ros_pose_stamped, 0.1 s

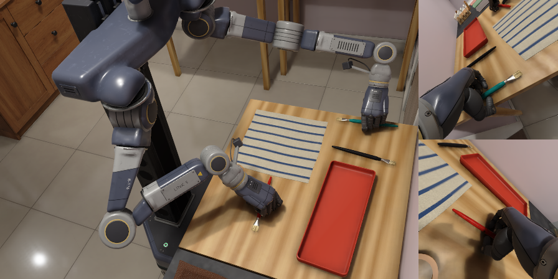R 395 -183 -5, 0 0 -100, 100 5 0, 12, tips 17 28 106, 18 66 107, 6 44 74, -10 40 66, -22 39 60. L 619 211 -5, 0 0 -100, -3 100 0, 12, tips 17 -28 106, 18 -65 107, 6 -44 75, -10 -40 67, -21 -39 59. Base. Camera 655 -783 1027, -37 57 -73, 91 38 -16
right_pose: {position: {x: 0.3950, y: -0.1829, z: -0.0050}, orientation: {x: 0.691, y: 0.723, z: 0.001, w: 0.000}}
right_gripper: {position: 0.0120}
right_thumb: {thumb_x: 0.0171, thumb_y: 0.0279, thumb_z: 0.1059}
right_index: {index_x: 0.0175, index_y: 0.0662, index_z: 0.1068}
right_middle: {middle_x: 0.0063, middle_y: 0.0436, middle_z: 0.0738}
right_ring: {ring_x: -0.0097, ring_y: 0.0402, ring_z: 0.0664}
right_little: {little_x: -0.0216, little_y: 0.0391, little_z: 0.0598}
left_pose: {position: {x: 0.6187, y: 0.2110, z: -0.0052}, orientation: {x: 0.016, y: -1.000, z: 0.001, w: 0.000}}
left_gripper: {position: 0.0115}
left_thumb: {thumb_x: 0.0171, thumb_y: -0.0281, thumb_z: 0.1057}
left_index: {index_x: 0.0176, index_y: -0.0654, index_z: 0.1067}
left_middle: {middle_x: 0.0062, middle_y: -0.0437, middle_z: 0.0746}
left_ring: {ring_x: -0.0097, ring_y: -0.0403, ring_z: 0.0665}
left_little: {little_x: -0.0210, little_y: -0.0392, little_z: 0.0593}
base: {forward: 0.0000, left: 0.0000, turn_left: 0.000}

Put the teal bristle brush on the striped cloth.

right_pose: {position: {x: 0.3948, y: -0.1829, z: -0.0066}, orientation: {x: 0.691, y: 0.723, z: -0.001, w: -0.001}}
right_gripper: {position: 0.0063}
right_thumb: {thumb_x: 0.0172, thumb_y: 0.0319, thumb_z: 0.1058}
right_index: {index_x: 0.0175, index_y: 0.0622, index_z: 0.1078}
right_middle: {middle_x: 0.0065, middle_y: 0.0437, middle_z: 0.0745}
right_ring: {ring_x: -0.0095, ring_y: 0.0403, ring_z: 0.0665}
right_little: {little_x: -0.0214, little_y: 0.0391, little_z: 0.0599}
left_pose: {position: {x: 0.6183, y: 0.2114, z: -0.0083}, orientation: {x: 0.016, y: -1.000, z: 0.000, w: 0.001}}
left_gripper: {position: 0.0056}
left_thumb: {thumb_x: 0.0171, thumb_y: -0.0324, thumb_z: 0.1059}
left_index: {index_x: 0.0176, index_y: -0.0614, index_z: 0.1077}
left_middle: {middle_x: 0.0061, middle_y: -0.0439, middle_z: 0.0743}
left_ring: {ring_x: -0.0097, ring_y: -0.0403, ring_z: 0.0667}
left_little: {little_x: -0.0208, little_y: -0.0391, little_z: 0.0592}
base: {forward: 0.0000, left: 0.0001, turn_left: 0.000}
